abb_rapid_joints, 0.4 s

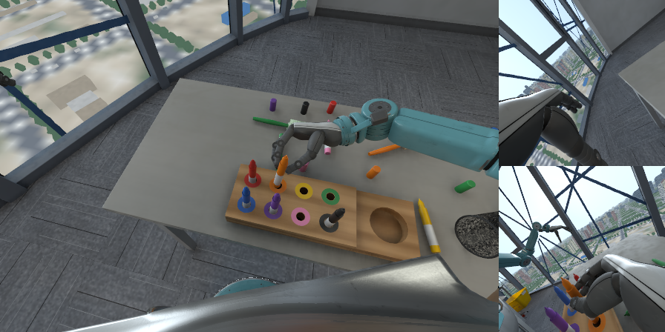R joints 50 58 -65 98 147 -54 -18, 385 -127 125, -64 72 -27, 75 66 -3, 12, tips 15 32 124, 21 58 125, 4 59 125. L joints 41 57 -4 104 60 -78 6, 559 410 221, 14 -3 -99, -98 17 -14, 96, tips 15 12 123, 21 -106 124, 4 -106 125. Torso joints 239. Base. Head -10 60. Camera 162 -12 527, 50 -9 -86, -18 -98 0
T_ROB_R: MoveAbsJ [50.2,58.0,-65.4,98.1,146.8,-53.5,-17.9], vmax, fine, tool0;
T_ROB_R: g_MoveTo 11.7;
T_ROB_R: Set_thumb [14.6,32.1,123.9];
T_ROB_R: Set_index [21.3,58.4,125.3];
T_ROB_R: Set_middle [4.2,59.2,125.1];
T_ROB_L: MoveAbsJ [41.0,56.8,-4.5,103.7,60.2,-78.1,5.8], vmax, fine, tool0;
T_ROB_L: g_MoveTo 96.0;
T_ROB_L: Set_thumb [15.2,12.0,123.1];
T_ROB_L: Set_index [21.2,-105.7,124.2];
T_ROB_L: Set_middle [4.1,-106.2,125.3];
Set_torso [239.1];
Set_base [0.0,0.0,0.0];
Set_head [-10.3,59.6];

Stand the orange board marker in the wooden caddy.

T_ROB_R: MoveAbsJ [49.6,57.6,-65.4,97.3,146.6,-53.7,-18.7], vmax, fine, tool0;
T_ROB_R: g_MoveTo 0.0;
T_ROB_R: Set_thumb [15.9,41.4,121.2];
T_ROB_R: Set_index [20.3,51.2,123.1];
T_ROB_R: Set_middle [4.2,57.7,124.6];
T_ROB_L: MoveAbsJ [41.3,56.8,-4.5,103.7,60.3,-78.3,5.8], vmax, fine, tool0;
Set_torso [237.5];
Set_base [-0.1,-0.2,0.0];
